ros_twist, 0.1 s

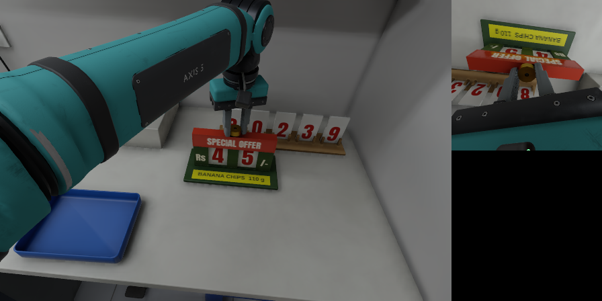R 544 -130 141, 0 0 -100, -50 87 0, 28. Camera 102 -206 497, 71 15 -69, 25 -97 4

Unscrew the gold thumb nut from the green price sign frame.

twist: {linear: {x: 0.000, y: 0.000, z: 0.000}, angular: {x: 0.00, y: 0.00, z: 1.92}}
gripper: {position: 0.019}
